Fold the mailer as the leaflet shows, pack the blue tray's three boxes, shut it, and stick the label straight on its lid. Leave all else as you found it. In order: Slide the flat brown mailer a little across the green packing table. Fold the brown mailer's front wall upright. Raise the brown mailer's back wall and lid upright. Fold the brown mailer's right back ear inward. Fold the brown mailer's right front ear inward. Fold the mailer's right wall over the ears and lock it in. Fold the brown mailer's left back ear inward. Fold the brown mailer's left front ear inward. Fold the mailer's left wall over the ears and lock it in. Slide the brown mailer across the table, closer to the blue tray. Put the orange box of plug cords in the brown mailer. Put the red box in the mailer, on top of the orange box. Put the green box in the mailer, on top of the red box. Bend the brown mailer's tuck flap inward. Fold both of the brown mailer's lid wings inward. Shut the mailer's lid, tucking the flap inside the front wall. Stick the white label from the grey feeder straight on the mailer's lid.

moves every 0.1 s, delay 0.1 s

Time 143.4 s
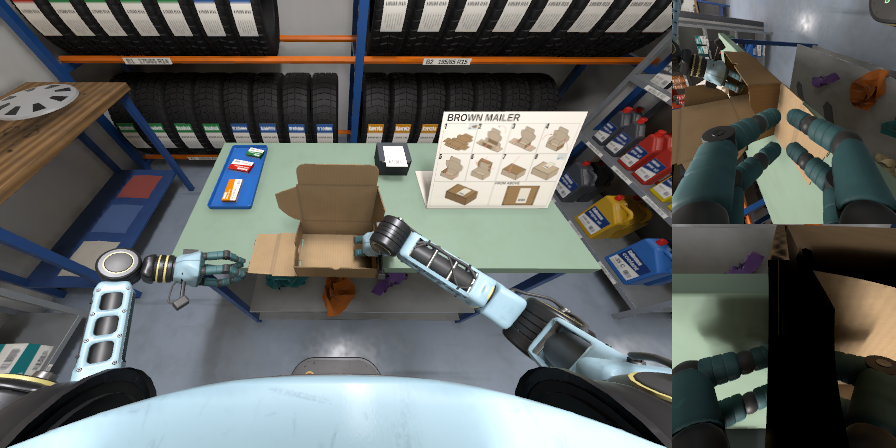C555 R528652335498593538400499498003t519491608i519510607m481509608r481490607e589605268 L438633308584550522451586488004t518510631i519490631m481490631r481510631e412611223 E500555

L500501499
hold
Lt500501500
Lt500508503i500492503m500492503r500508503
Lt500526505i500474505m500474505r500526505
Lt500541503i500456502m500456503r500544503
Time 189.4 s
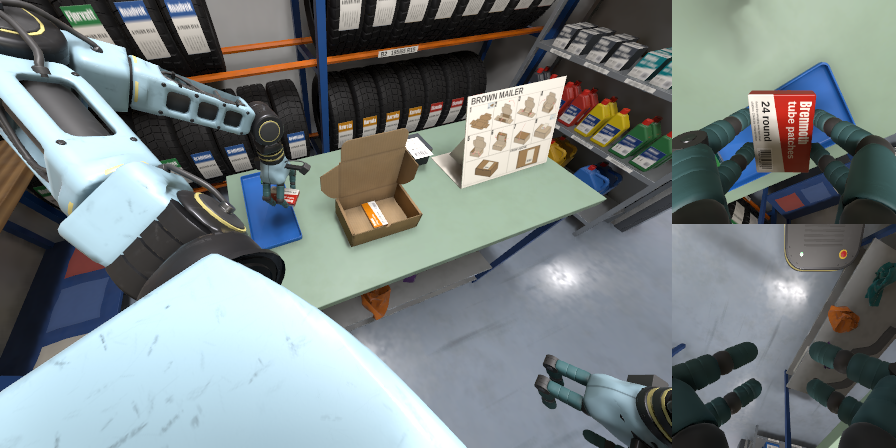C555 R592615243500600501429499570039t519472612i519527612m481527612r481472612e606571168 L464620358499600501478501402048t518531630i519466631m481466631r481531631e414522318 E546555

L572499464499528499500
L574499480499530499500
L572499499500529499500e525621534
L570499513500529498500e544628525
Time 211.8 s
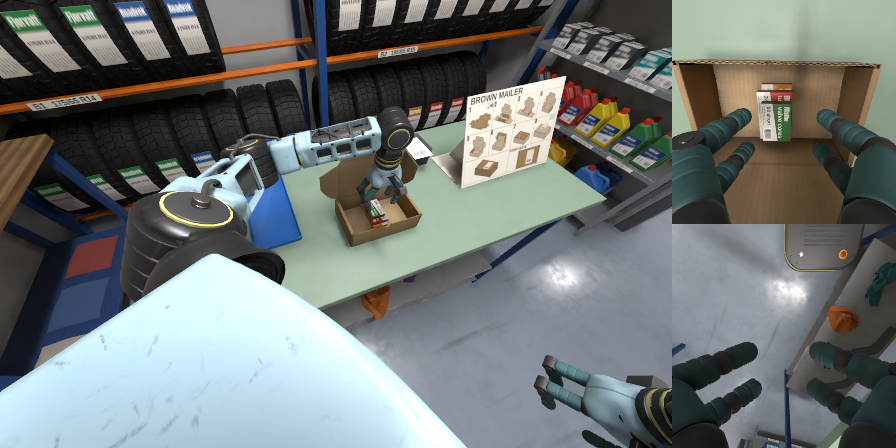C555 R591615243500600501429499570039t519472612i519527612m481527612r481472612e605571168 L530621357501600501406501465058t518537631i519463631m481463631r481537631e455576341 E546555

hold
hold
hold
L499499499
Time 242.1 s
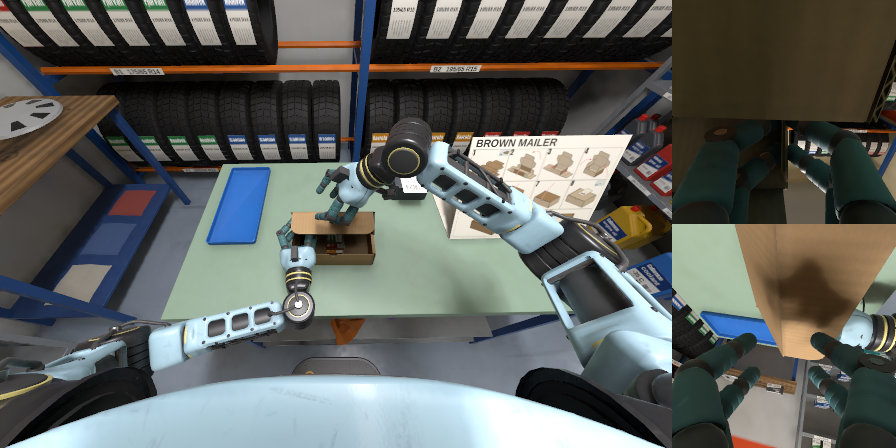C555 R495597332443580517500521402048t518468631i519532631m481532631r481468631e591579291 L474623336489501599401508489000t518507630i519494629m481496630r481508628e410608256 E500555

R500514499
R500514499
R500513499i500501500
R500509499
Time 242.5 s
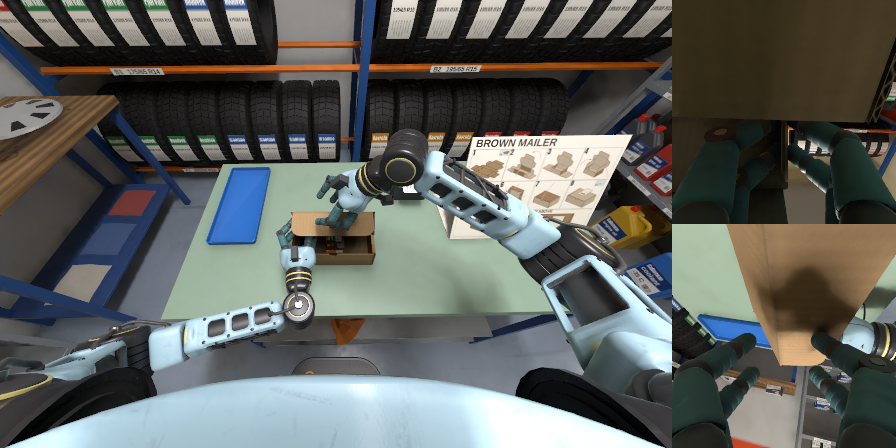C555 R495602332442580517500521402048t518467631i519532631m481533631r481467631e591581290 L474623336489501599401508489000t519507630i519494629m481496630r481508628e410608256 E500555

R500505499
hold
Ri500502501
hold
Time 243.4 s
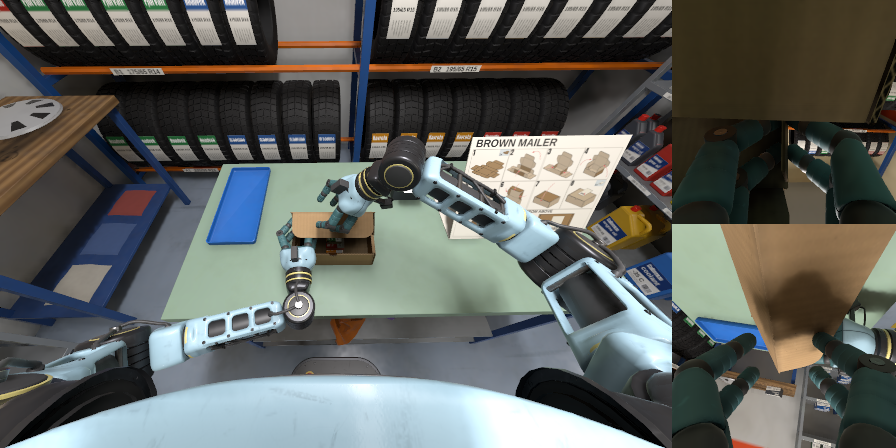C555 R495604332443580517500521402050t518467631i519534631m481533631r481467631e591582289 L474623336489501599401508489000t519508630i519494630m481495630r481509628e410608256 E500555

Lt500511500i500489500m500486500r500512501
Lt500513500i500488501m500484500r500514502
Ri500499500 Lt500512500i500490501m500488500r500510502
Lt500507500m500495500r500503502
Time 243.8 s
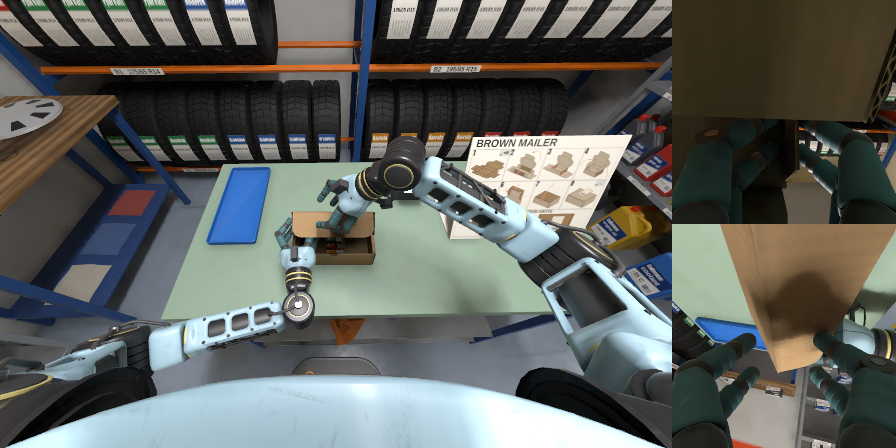C555 R495604332443580517500521402051t518467631i519534631m481533631r481467631e592582289 L474623336489501599401508489013t519516631i519487630m481487631r481516629e410608256 E500555

Lt500501500r500498501
Lt500497500
L499500495r500499500
Ri500499500 L498500488
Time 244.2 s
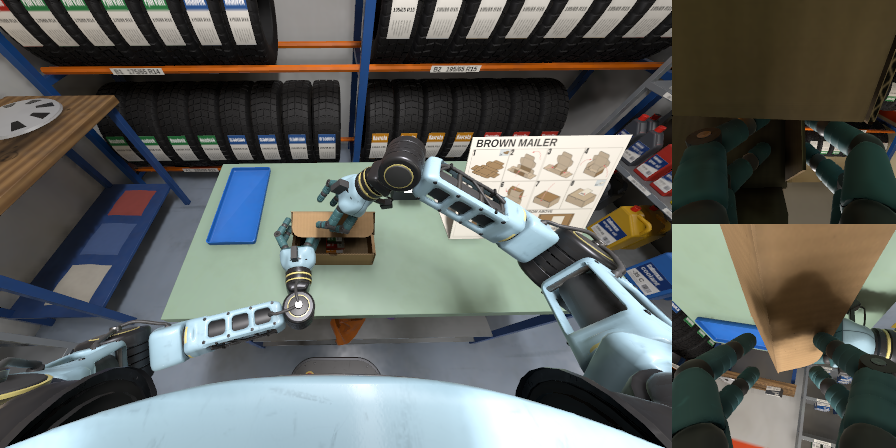C555 R495604332443580517500521402050t518467631i519534631m481533631r481467631e592582289 L474623336489501599401509489027t519524631i519480631m481479631r481521631e410608256 E500555

Ri500498500 L497499474e492499492
L496499456500501500500e488498484
L481499457498506500500e466483482
L456498477493516501500
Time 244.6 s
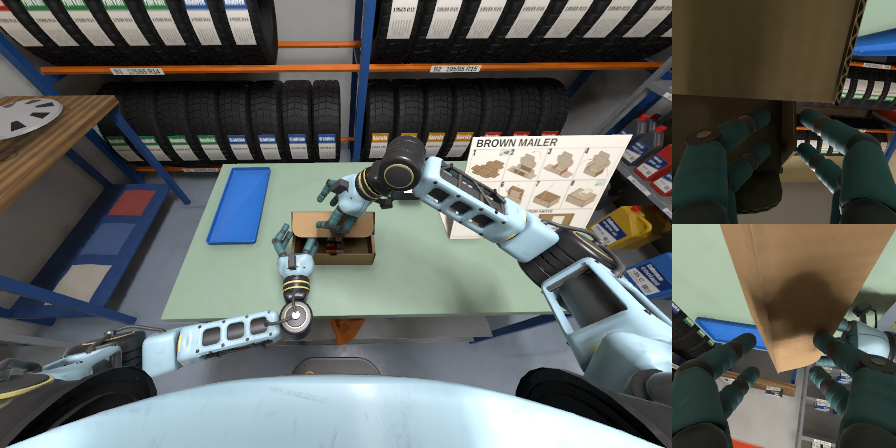C555 R495604332443580517500521402050t518467631i519534631m481533631r481467631e592582289 L474623329489501599401509489025t519521631i519480631m481479631r481521631e408607254 E500555

L437496503488522498500
L430494523483522492500
L440493532479515484500
L458491534477505478500
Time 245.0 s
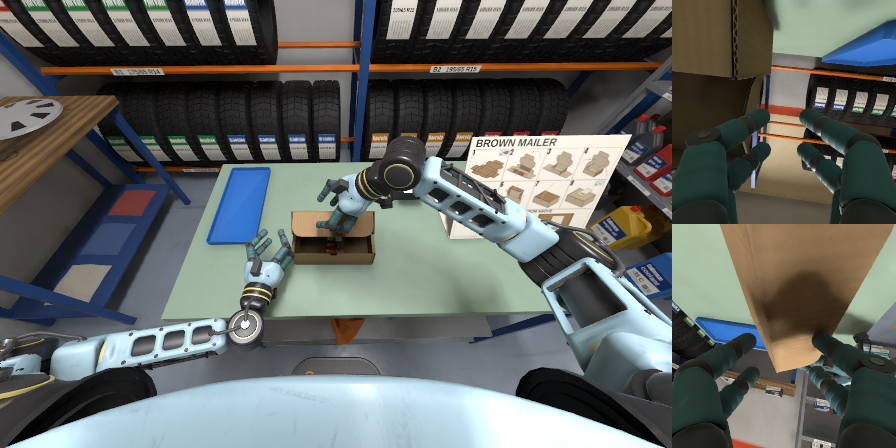C555 R495604332443580517500521402049t518467631i519533631m481533631r481467631e592582289 L458623326509512599401511508025t519521631i519480631m481479631r481521631e386588249 E500555

L476490534477496474500
L489490532477490472500
L495491531477487471500
L498492530477485471500
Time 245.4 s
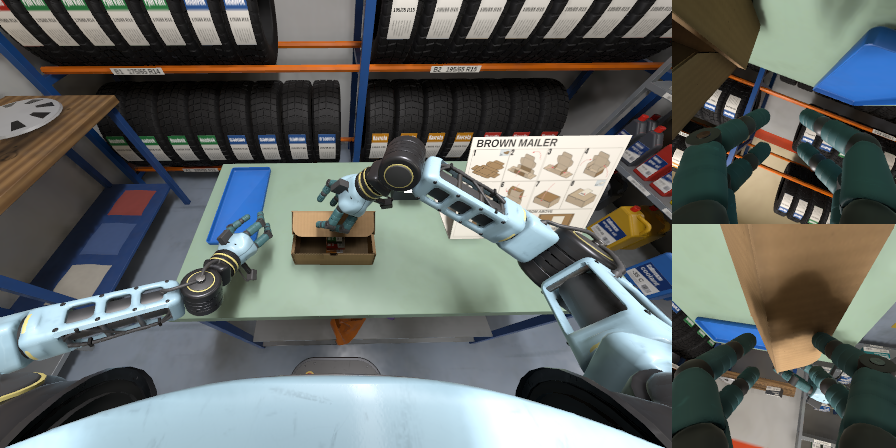C555 R495604332443580517500521402049t518467631i519533631m481533631r481467631e592582289 L447621337516533593408539502025t519521631i519480631m481479631r481521631e378573249 E500555

Ri500499499 L501493529477484471500
L504494528478482472500
L506495527478480473500e512507528
Ri500499500 L509496526479479473500
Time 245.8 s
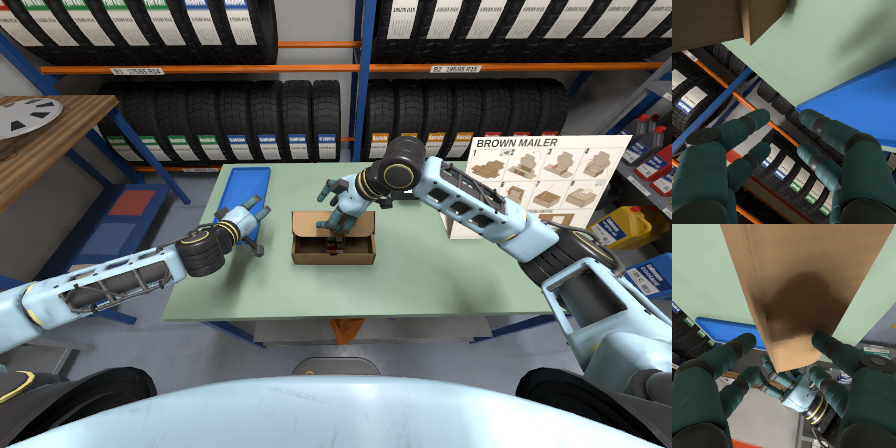C555 R495604332443580517500521402049t518467631i519533631m481533631r481467631e592582289 L446619348514551585427564474025t519521631i519480631m481479631r481521631e380573255 E500555

L511496524480477474500
L513497523481475476500
L515498521482474477500
L517499520482472478500
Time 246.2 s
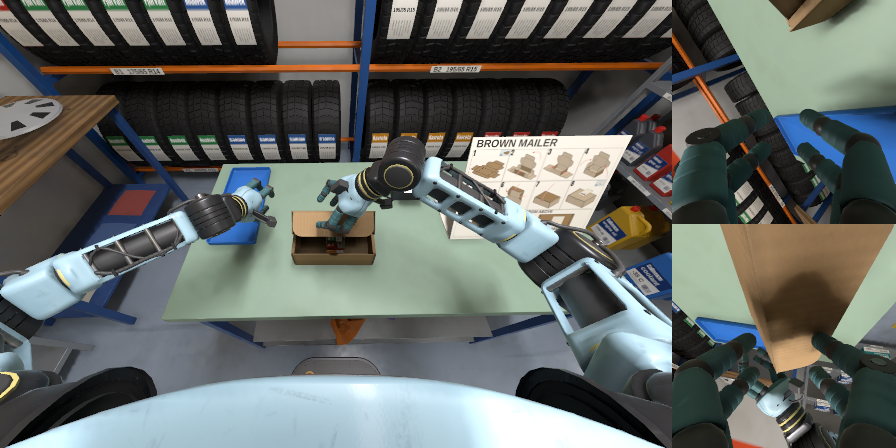C555 R495604332443580517500521402049t518467631i519533630m481533631r481467631e592582289 L448619355511564576455572447025t519521631i519480631m481479631r481521631e385577265 E500555

Ri500500501 L519500518483471479500
L521501517483470481500
L522502516483469482500
L523502516484469482500
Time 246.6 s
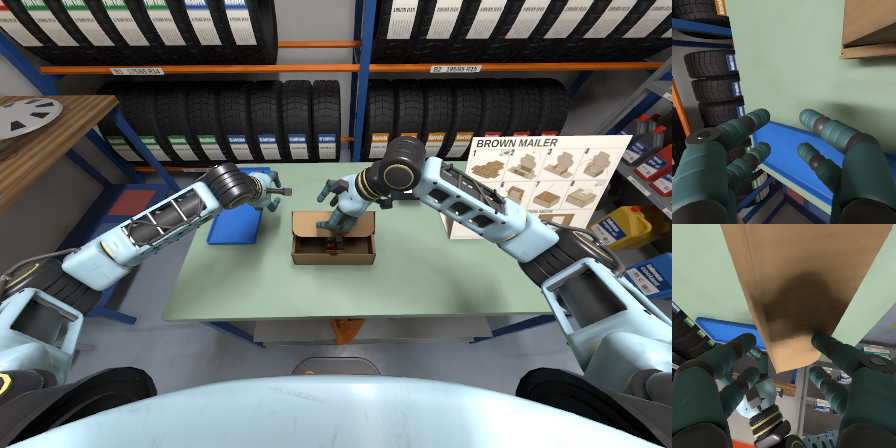C555 R495604332443580517500521402049t518467631i519533631m481533631r481467631e592582289 L454619363506577563498564423025t519521631i519480631m481479631r481521631e395583275 E500555

L523502515484468482500
L524502514484468483500e542503528
L525503513485468483500
L526504512485468483500
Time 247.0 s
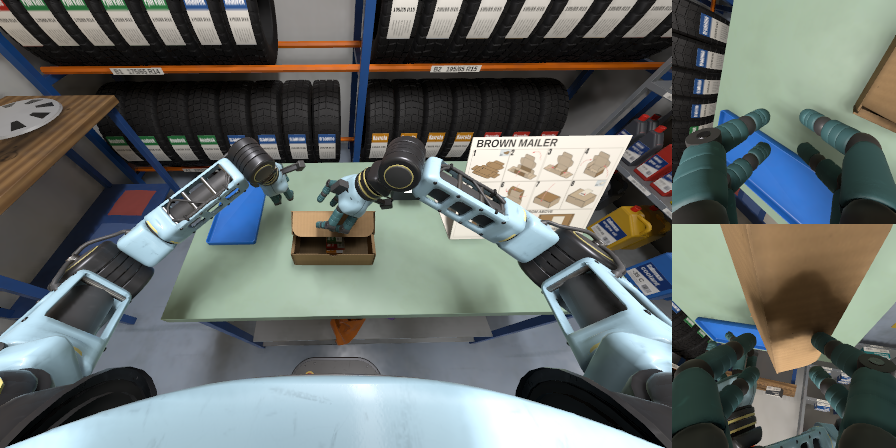C555 R495604332443580517500521402049t518467631i519532631m481533631r481467631e592582289 L461620368503587549539544419025t519521631i519480631m481479631r481521631e409587285 E500555

Ri500501500 L528505509486468483500
L531507506486467483500
L534508503487467483500
L537511499488466484500
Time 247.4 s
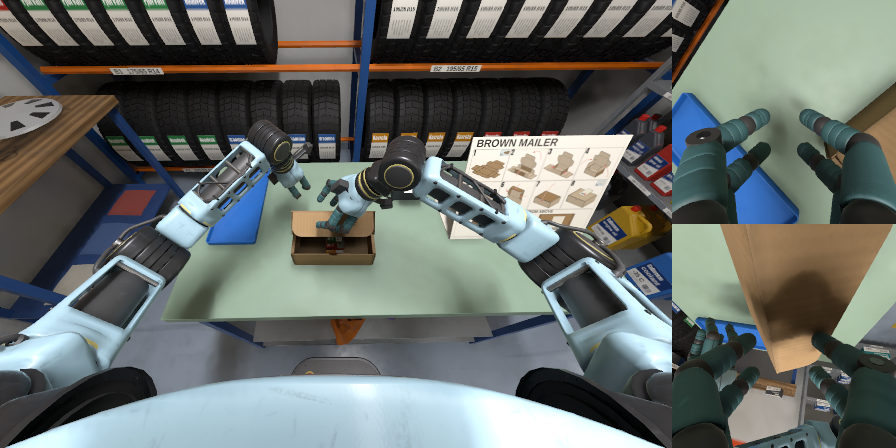C555 R495604331443580517500521402049t518467631i519533631m481533631r481467631e592582289 L470622371505594535573520434025t519521631i519480631m481479631r481521631e423586292 E500555

L540513495489466484500
L542514493490465485500
L541514492491467486500
L538513492491470487500
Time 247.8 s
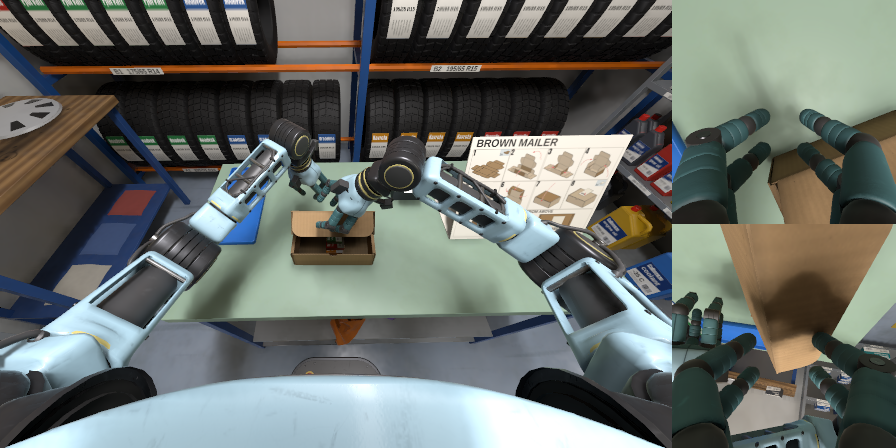C555 R495604331443580517500521402049t518467631i519533631m481533631r481467631e592582289 L482626371511596525594498466025t519521631i519480631m481479631r481521631e435587294 E500555

L529510493493477490500
L518505495496486493500
L508502497499493497500
hold
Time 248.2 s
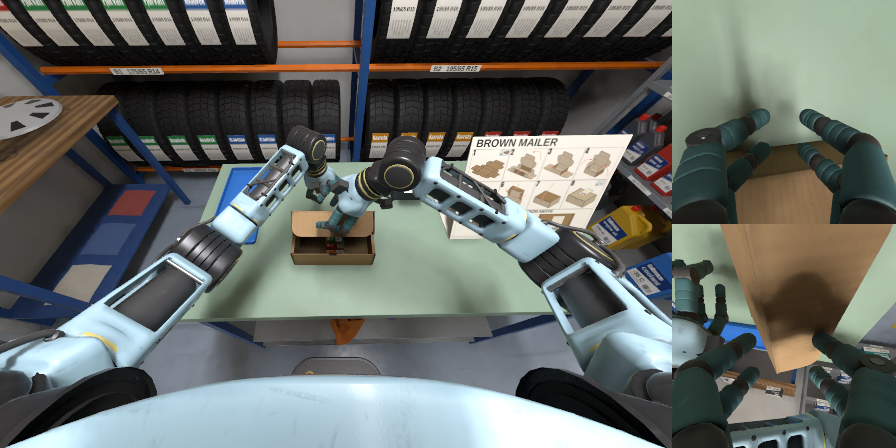C555 R495604331443580517500521402050t518467631i519533631m481533631r481467631e591582289 L492630369516597520599485493025t519521631i519480631m481479631r481521631e443588293 E500555

hold
hold
L499503497t500506500i500492500m500493500r500507500
L499507495t500517500i500482500m500483500r500517500
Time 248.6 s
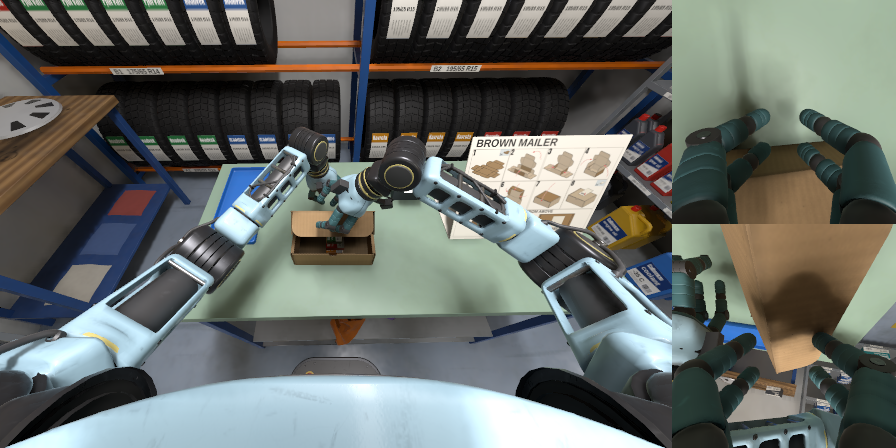C555 R495604331443580517500521402050t518467631i519533631m481533631r481467631e591582289 L494630369517596521599483497026t519522631i519480631m481479631r481521631e444589293 E500555

L499511494e496503498
L499511494500501500500i500489500
Ri500500499 L499511493
L499510493t500501500
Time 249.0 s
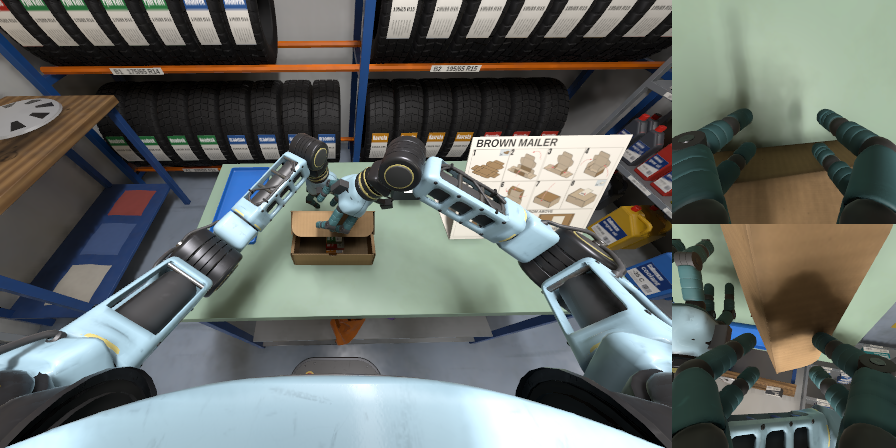C555 R495604331443580517500521402050t518467631i519533631m481533631r481467631e591582289 L494634367517596521599483497058t519538631i519463631m481464631r481537631e443590292 E500555

L499508492
L499507491
L500505491
L500505492
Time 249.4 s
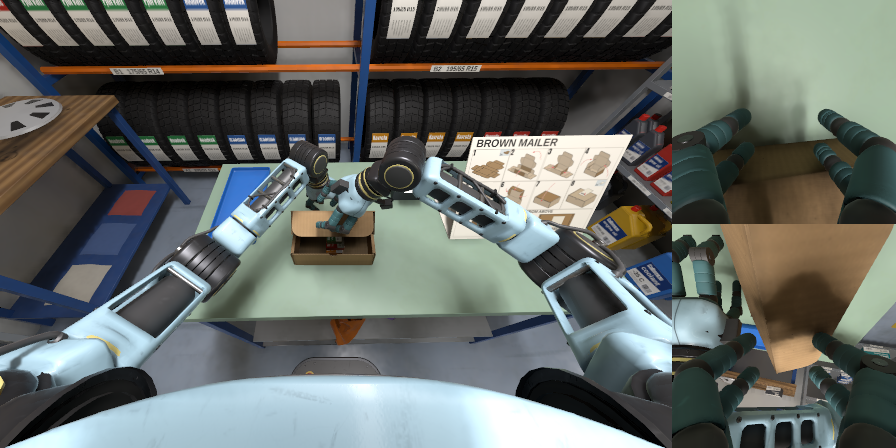C555 R495604331443580517500521402050t518467631i519533630m481533631r481467631e592582289 L494637365517596521599483496059t519538631i519463631m481463631r481538631e442592291 E500555

Ri500500501 L500503494
hold
hold
hold
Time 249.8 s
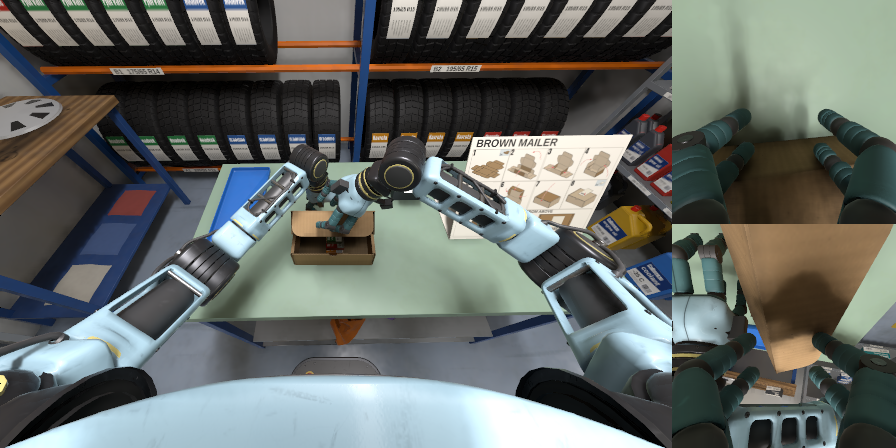C555 R495604331443580517500521402049t518467631i519533631m481533631r481467631e591582289 L494638364517596521599483496059t519538631i519463631m481462631r481538631e441594290 E500555

hold
hold
L499500498m500499500
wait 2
R499505495
R499511492 Lr500500501
R498516491 Lm500499501
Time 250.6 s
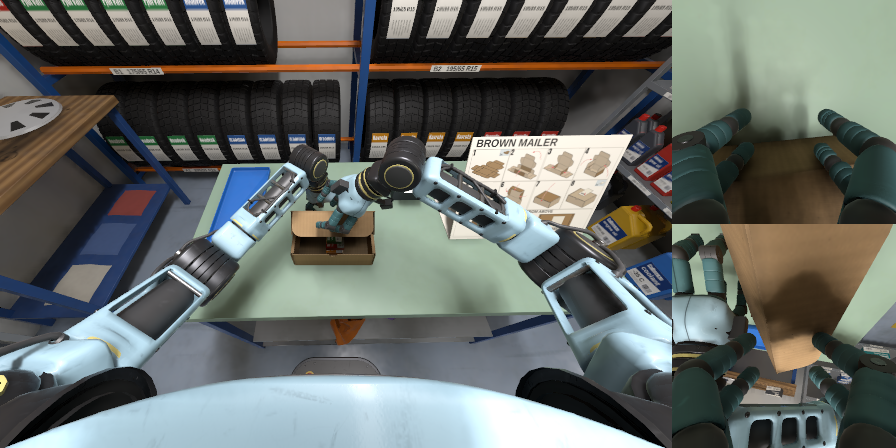C555 R495604331443580517500521402049t518467631i519533631m481533631r481467631e592582289 L494638363517596520599483496059t519538631i519463631m481462631r481538631e441594289 E500555

R498518494
R499518500
R499518505
R499518507
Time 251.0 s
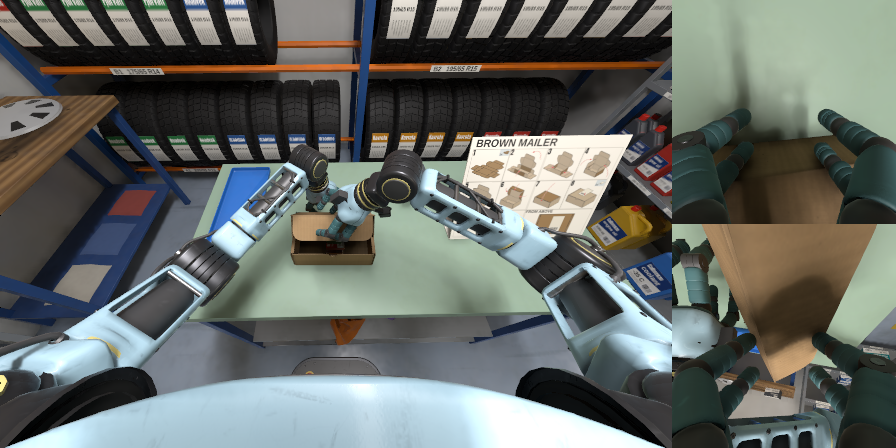C555 R494610330443580517500521402050t518467631i519533631m481533631r481467631e592584287 L493638363517596520599483496059t519538631i519463631m481462632r481539632e441594289 E500555

R499518505
R500518503i500498501 Lm500500499
R500517500
R500516498502501500500i500497500 Lr500499499
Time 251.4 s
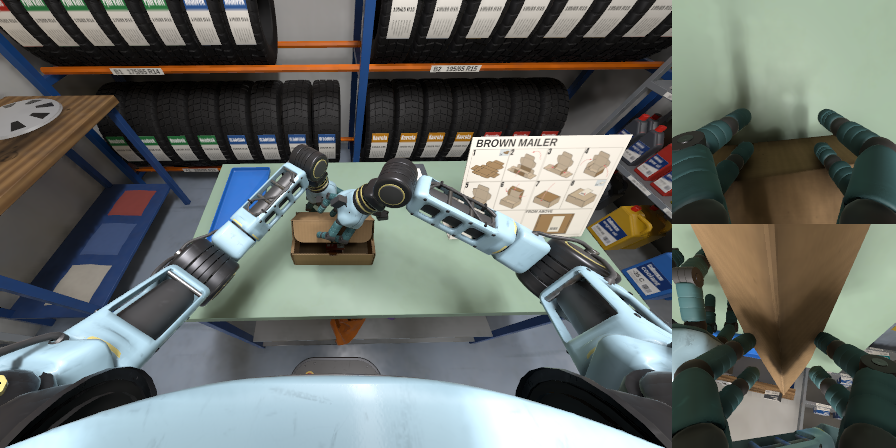C555 R494615331443580517500520402051t518467631i519535631m481533631r481467631e592586286 L493638363517596520599483496059t519538631i519463631m481462632r481539632e441594290 E500555

R499515497503501500500i500495500
R499514496505500500500t500500499
R499514494508500500500i500493499 Lm500499500
R499513494510500500500
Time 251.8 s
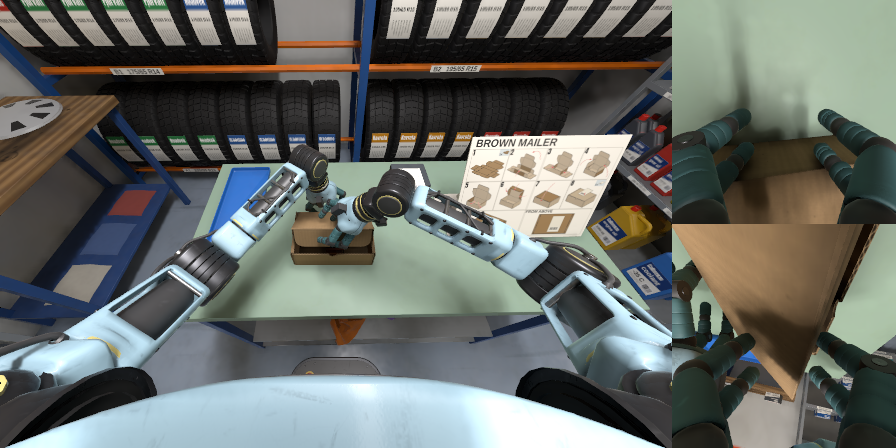C555 R494620331443580519500523403054t518467631i519537632m481533631r481467631e592588284 L493638364517596520599483496059t519538631i519463631m481462631r481538631e441594290 E500555

R499513494510500500500t501500500i500492499
R499512494510500500500t501503500i500495499m500495499r500504499
R499512494510500500500t500506500i500491499m500490499r500510499
hold
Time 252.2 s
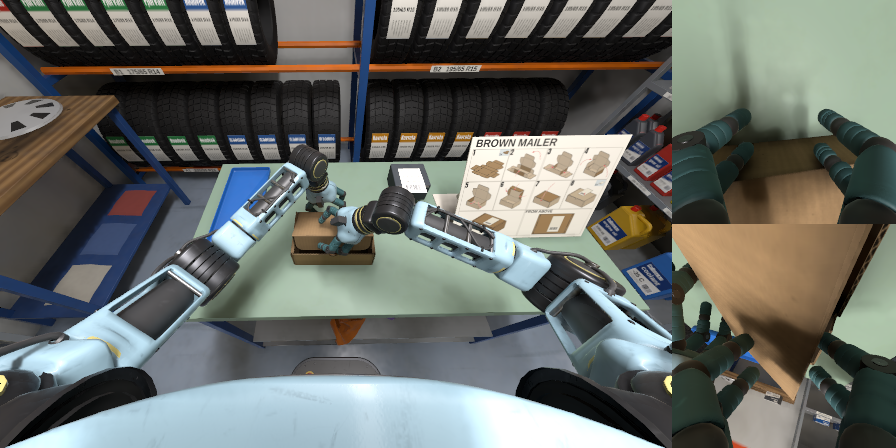C555 R494623330443578526500532405054t518466630i519536631m481533631r481467631e594590281 L493638364517596520599483496059t519538631i519463631m481462631r481538631e441594290 E500555

R500505497504500500500t500506500m500494499r500506499
Ri500492499m500497499
Rt501504500i500495499m500501500r500498500 Lr500500501
Ri500496500m500502500r500496501
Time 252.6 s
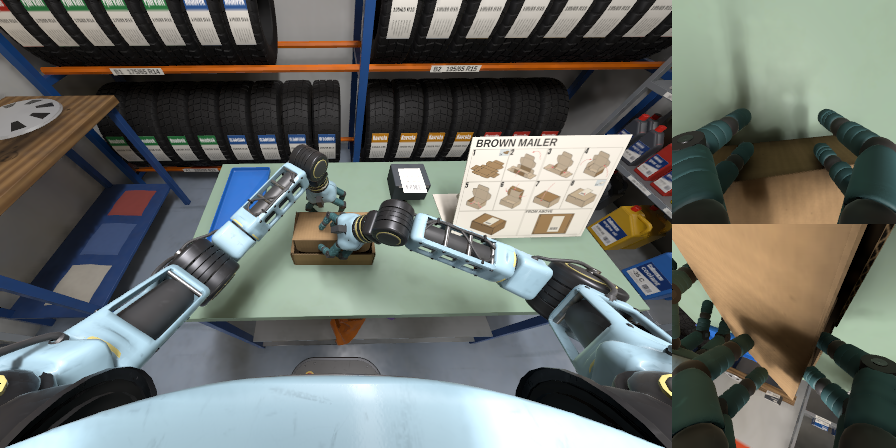C555 R495626328443575533500540408054t518466631i519536631m481527631r481476630e595591279 L494638364517596520599483496059t519538631i519463631m481462631r481538631e441594290 E500555

Rt500503500i500497500m500503500r500495501
Rt500502500i500497500r500496501
Ri500497499r500497500 Lr500499500
Rr500497500
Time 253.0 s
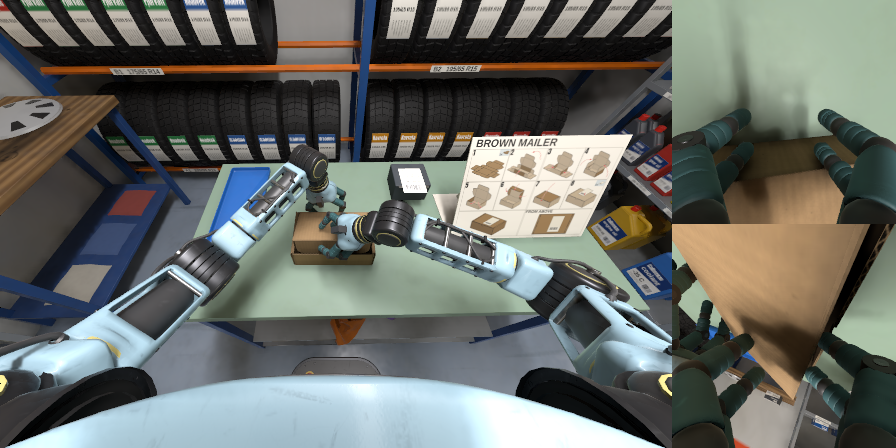C555 R495626328443575533500540408056t518466631i519538631m481529631r481472631e595591279 L494638364517596520599483496059t519538631i519463631m481462631r481538632e441594290 E500555

Rt500503500i500493500m500499500r500501500 Lm500499501
Rt500505499i500490499m500495499r500504499
R499500497t500506499i500487499m500494499r500506499
R499501493499500500500i500488499
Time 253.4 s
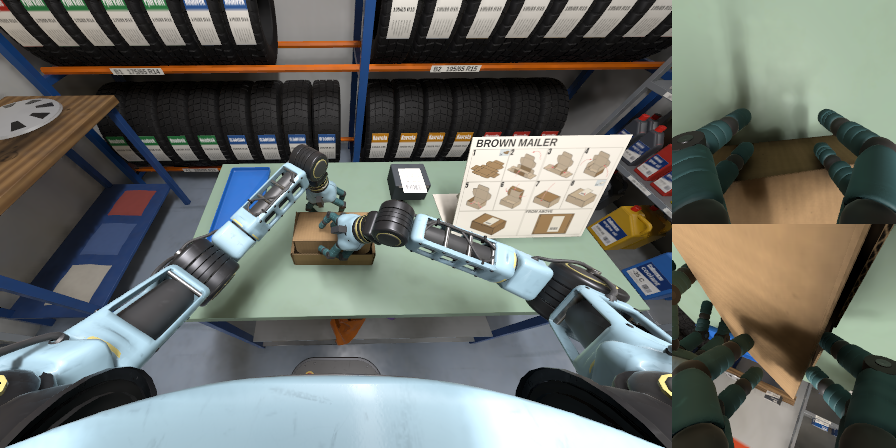C555 R495626328443575533500540408057t518466631i519539631m481529630r481472631e595591279 L494638364517596520599483496059t519538631i519463631m481462631r481538631e441594290 E500555

R499502489498500500500t501505500i500492500m500498500r500501500
R499505486t501505500i500495499m500501500r500498500
R499509486t501504500i500498500m500502501r500496501 Lm500500499
R499513488t500504500i500499500m500503501r500496501 Lm500501499
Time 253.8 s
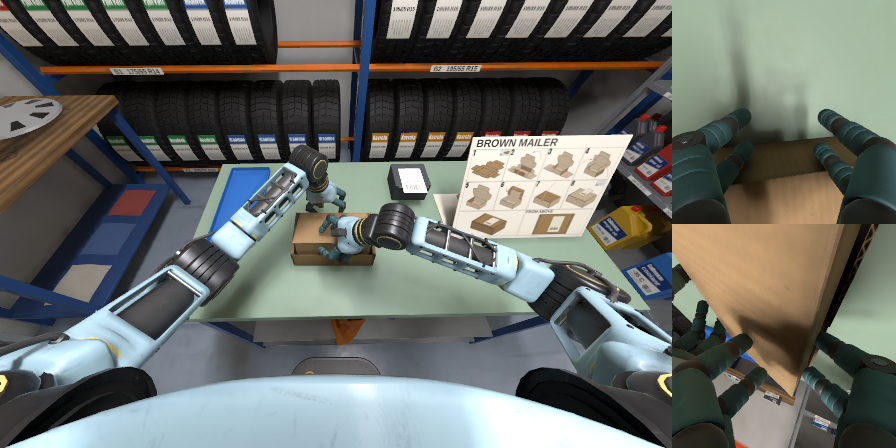C555 R495626326443576532500539408055t518464631i519535631m481526630r481475630e596591278 L494638363517596520599483496059t519538631i519463631m481461632r481538631e441594289 E500555

R499516492t500503500m500503501r500496501
R500518494m500503500
R500516495r500498500
R500512497m500501500
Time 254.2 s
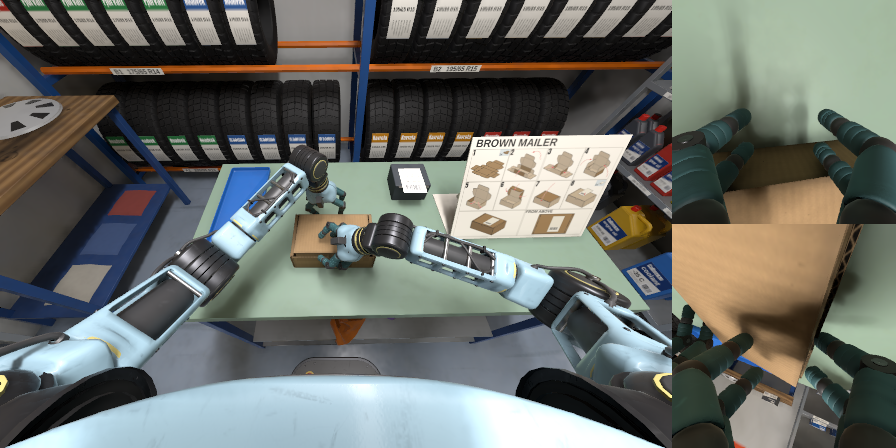C555 R494631323443576531500538408055t519465631i519535631m481529631r481471631e596593276 L493638363517596520599483496059t519538631i519463631m481462631r481538631e441594289 E500555

Rt500505500i500496500m500498500r500502500
Rt500506499i500495499m500496499r500503499
Rm500496499r500504499 L499499499
Rt500506500m500498500
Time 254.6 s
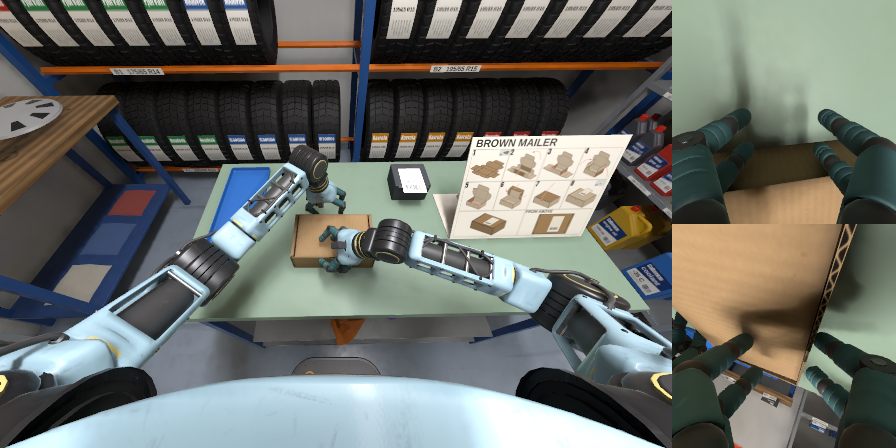C555 R495633323443576532500539408053t518465631i519534631m481529631r481471631e596594275 L493638363517596521599483496059t519538631i519463631m481462631r481538631e441594290 E500555

R500500499t500505500i500499500m500501500r500500501 L499497500t500495500i500505500m500505500r500495499
R503488498t501504500r500498500 L500484502t500488500i500512500m500512500r500488499
R508473497499501500500m500502500 L499468504500501500500t500488500i500512500m500512500r500488500
R523461498501506500500r500499500 L496453503500507501500t500488500i500512500m500512500r500488500
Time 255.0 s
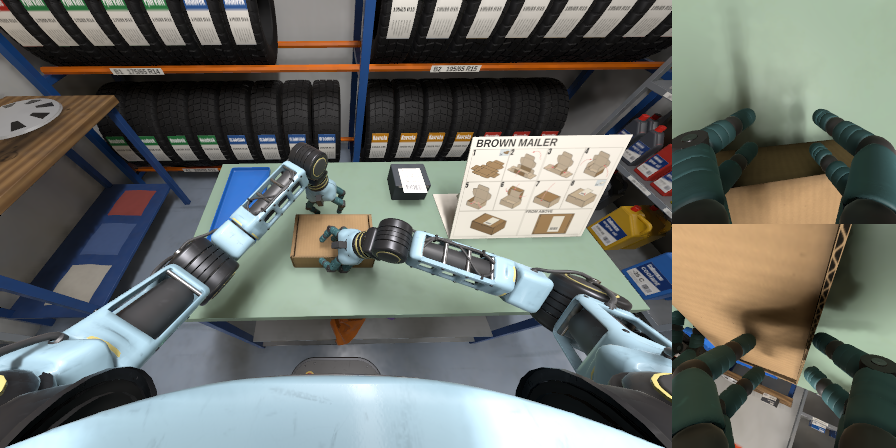C555 R495632322443576532500538408049t518468631i519533631m481528630r481472631e597593275 L493635364517596520599483496045t519531631i519469631m481469631r481531631e441593290 E500555

R540458500502512501500t500498501m500505501r500495501 L492447500500515503500t500488500i500512500m500512500r500488500
R555464506504517501500 L487454494499523504500t500488500i500512500m500512500r500488500
R564472513506521501500t500499500 L482466489499530506500t500492500
R565481524511522499500r500498500 L480477485499534507500t500494498i500510497m500510497r500490497
